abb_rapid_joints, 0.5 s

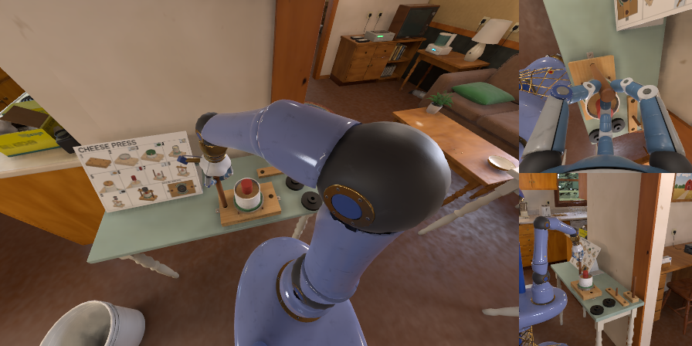R joints -24 1 10 116 0 47 67, 409 228 238, 23 15 -96, 83 -55 11, 16, tips 0 -16 146, 14 8 145, -13 8 146. Torso joints 457. Base. Camera 16 139 716, 63 -10 -77, -16 -99 0
MoveAbsJ [-23.6,1.0,9.8,115.9,-0.5,47.0,66.6], vmax, fine, tool0;
g_MoveTo 15.8;
Set_thumb [0.0,-15.6,145.6];
Set_index [14.2,8.5,145.1];
Set_middle [-13.3,8.1,145.8];
Set_torso [456.7];
Set_base [0.0,0.0,0.0];

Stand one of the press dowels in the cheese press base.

MoveAbsJ [-23.3,1.8,9.7,118.0,0.0,43.8,66.0], vmax, fine, tool0;
g_MoveTo 12.3;
Set_thumb [0.0,8.4,130.7];
Set_index [-13.8,-8.3,124.1];
Set_middle [14.8,-10.6,122.8];
Set_base [0.1,0.0,0.0];
